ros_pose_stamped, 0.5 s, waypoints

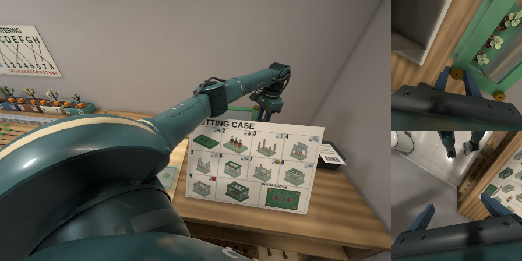R 329 -126 383, 0 0 -100, 0 100 0, 110. L 640 321 167, 0 0 -100, 46 89 0, 35. Base. Head 53 38. Camera 81 68 543, 47 62 -62, 80 -61 0
right_pose: {position: {x: 0.3291, y: -0.1255, z: 0.3832}, orientation: {x: 0.000, y: 1.000, z: 0.000, w: 0.000}}
right_gripper: {position: 0.1100}
left_pose: {position: {x: 0.6397, y: 0.3207, z: 0.1672}, orientation: {x: 0.234, y: 0.972, z: 0.001, w: 0.001}}
left_gripper: {position: 0.0351}
base: {forward: 0.0000, left: 0.0000, turn_left: 0.000}
head: {pan: 0.920, tilt: 0.671}

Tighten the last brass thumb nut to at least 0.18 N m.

left_pose: {position: {x: 0.6397, y: 0.3207, z: 0.1672}, orientation: {x: 0.258, y: 0.966, z: 0.001, w: 0.001}}
left_gripper: {position: 0.0001}
base: {forward: 0.0001, left: -0.0002, turn_left: -0.001}
